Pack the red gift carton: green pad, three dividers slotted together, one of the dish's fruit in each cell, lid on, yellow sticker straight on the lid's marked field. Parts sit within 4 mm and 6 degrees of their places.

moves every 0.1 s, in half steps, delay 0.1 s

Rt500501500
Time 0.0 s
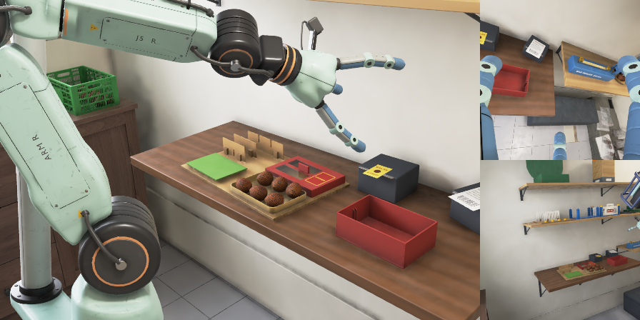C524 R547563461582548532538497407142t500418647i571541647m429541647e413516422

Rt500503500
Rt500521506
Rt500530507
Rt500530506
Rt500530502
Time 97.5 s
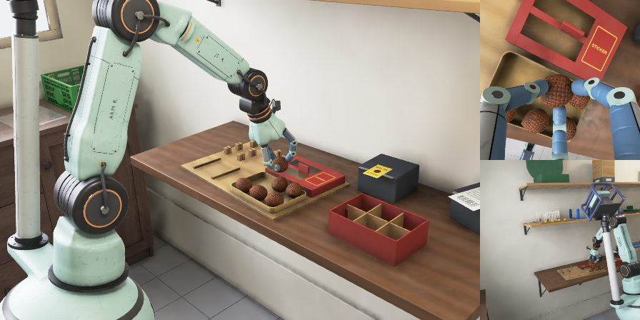C524 R521636566531592524557502418032t500475646i521512646m480511645e444530509

R577492423498510492500t500506497
R579492423496508493500t500508497i493494497m508494497
R577492423494508493500t500507498i495495498m507495498
R579494423493510497500t500508497i494495497m508495497
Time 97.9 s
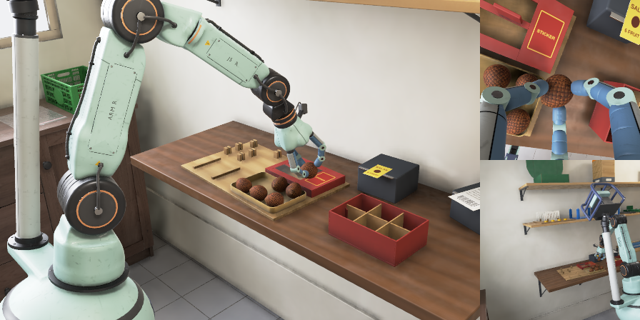C524 R540634548538590520551497414031t500476645i520512645m480510645e449531508

R579494423492510502500
R579496425492508510500i493495497
R576496427490506521500t500507498i495495498m506495497
R571498433488506529500t500506498i496496498m505495498
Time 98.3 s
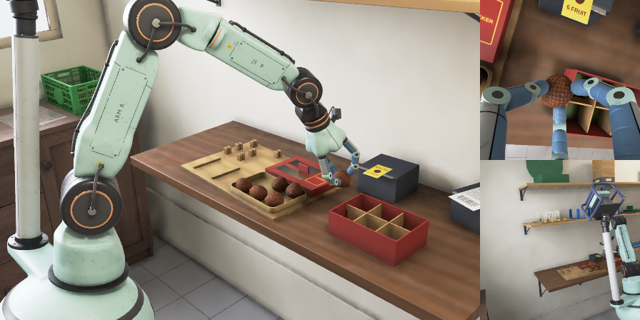C524 R557633531534593512546495411030t500476646i520512645m481511646e463537507

R568500439489506531500t500507498i495495498m506495497
R565502444489504533500t500508497i493495497m507494497
R558504448489504533500
R541518462493504524500
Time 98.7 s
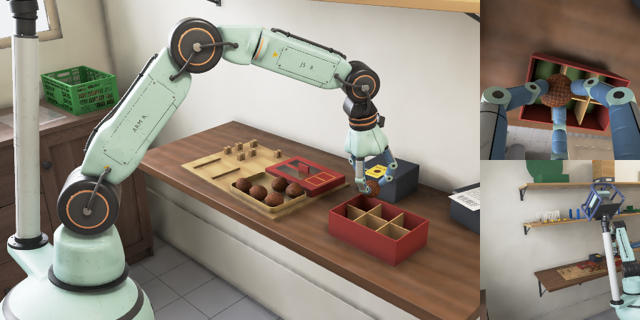C524 R570633519513599504544498410031t500476646i521511645m480510646e479548506

R524528478495502513500
R510520491497500507500
hold
R500500500t500507497i496495498m505495497
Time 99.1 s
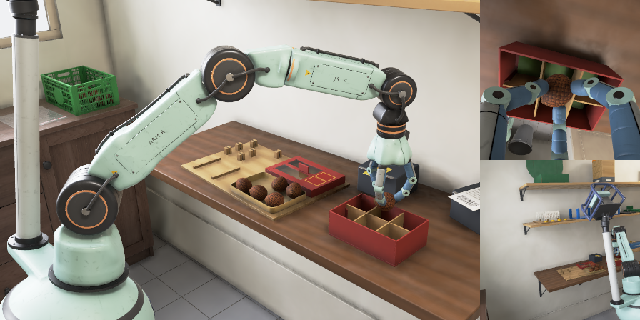C524 R576637514500600500542500409030t500476646i520511645m481510646e491560504

Rt500506498i497497499m503496498
R500504500
R500522498
R499540496t500506498i496496499m505496498
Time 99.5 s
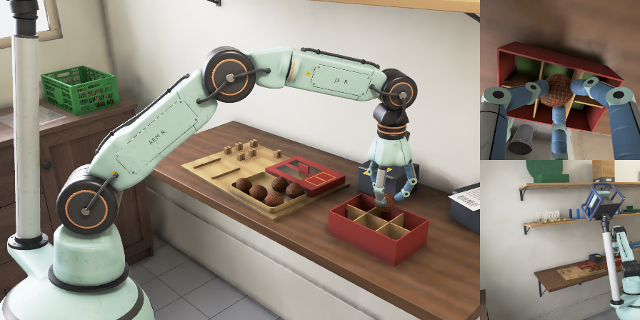C524 R576638513500600500542500409027t500479645i520510645m481508645e491560504

R500538498t500501500i496499499m505500499
R500524500t500499502i499501502m501503502
R500512500t500499503i499501502m501502503
Rt500500502i499500502
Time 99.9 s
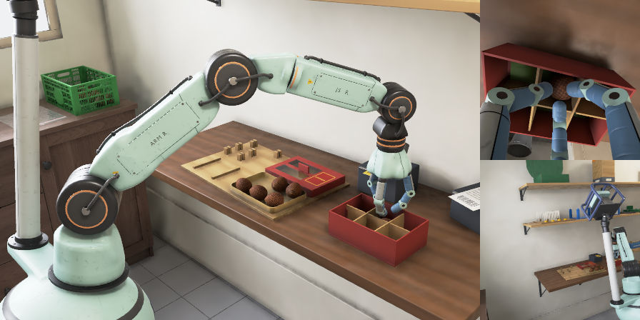C524 R575645513500600500543500409021t500481645i516509645m485508645e492562504

Rt500503501i497499501m502499501
R500500500t500505500i496498500m504497500
Rt500505500i495498500m505497500
Rt500505500i495497500m505497500
